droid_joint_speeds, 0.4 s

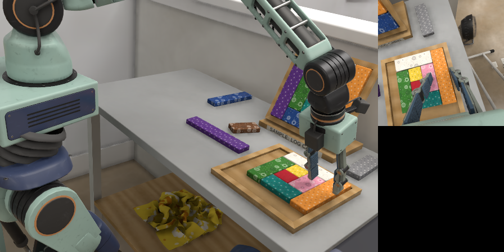R joints 33 68 -52 83 -96 -60 -98, 380 -539 63, 35 -8 -93, -23 -97 -1, 53. Torso joints 381. Base. Camera -396 -717 521, 72 53 -44, 62 -78 8

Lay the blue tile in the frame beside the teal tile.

[-0.51, -0.27, -0.02, 0.43, 0.00, 0.19, 0.15, 0.54, 0.000, 0.000, 0.000, 0.000]
